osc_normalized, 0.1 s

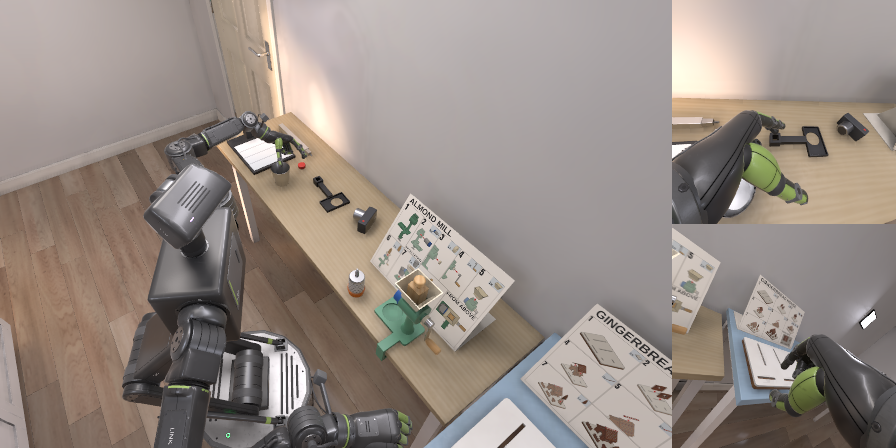R 459 -412 244, 47 -1 -88, 88 -1 47, 22, tips 15 21 124, 15 73 126, 6 43 74, -10 41 66, -22 39 60. L 251 617 171, 34 -64 -69, -81 -57 13, 96, tips 15 9 124, 24 -103 125, 6 -103 125, -10 -40 66, -22 -39 59. Base. Camera 313 -629 1166, 6 66 -75, 100 -9 0

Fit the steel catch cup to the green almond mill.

[0.000, 0.000, 0.000, 0.000, 0.000, 0.000, 0.55, 0.000, 0.000, 0.000, 0.000, 0.000, 0.000, 0.000, 0.000, 0.000, 0.000, 0.000, 0.000, 0.000, 0.000, 0.000, -0.104, 0.118, -0.039, 0.041, -0.007, 0.042, -1.00, 0.000, 0.000, 0.000, 0.000, 0.000, 0.000, 0.000, 0.000, 0.000, 0.000, 0.000, 0.000, 0.000, 0.000, 0.000, 0.000, 0.000, 0.000]
